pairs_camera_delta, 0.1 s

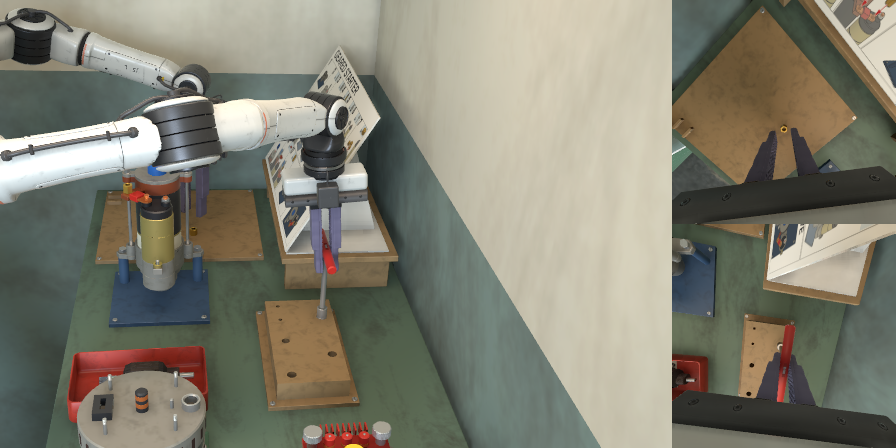R -16 64 1389, 1 88 47, 99 -9 13, 14. L -285 -33 1692, -7 88 47, 90 26 -35, 26. Base. Camera 846, 7 -88 -47

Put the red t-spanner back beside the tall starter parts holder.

R: position x=+0 y=+4 z=+2 grip=-13 | L: position x=+0 y=+0 z=+0 | base forward=+0 left=+0 turn_left=+0.0
